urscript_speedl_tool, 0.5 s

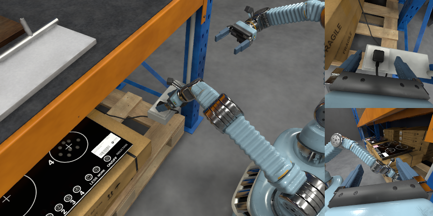R 260 756 1071, -77 14 -63, -64 -3 77, 94. L 13 1044 1027, -60 71 37, 53 0 85, 94. Camera 1435, 0 73 69, 100 0 0

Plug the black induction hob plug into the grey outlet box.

speedl(in_tool([0.000, 0.000, 0.000, 0.00, 0.00, 0.00]), a=5) # right
rq_move(0) # right
speedl(in_tool([0.022, 0.000, -0.167, 0.00, 0.01, 0.00]), a=5) # left
rq_move(0) # left
